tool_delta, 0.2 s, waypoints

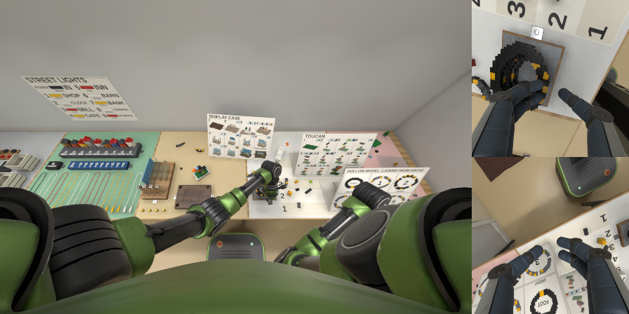R 498 722 125, 0 100 0, -93 0 38, 22, tips 0 -20 146, 12 18 146, -12 19 146. L 176 886 274, 0 100 7, 16 7 -98, 23, tips 0 21 146, 12 -19 147, -12 -19 147. Base. Head 0 59. Camera 960, 0 86 52, 100 0 0

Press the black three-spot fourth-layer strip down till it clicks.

R500500500500500500499i500500500m500500500 L498503518498500501504t500499500i500497501m500496502 B500500500
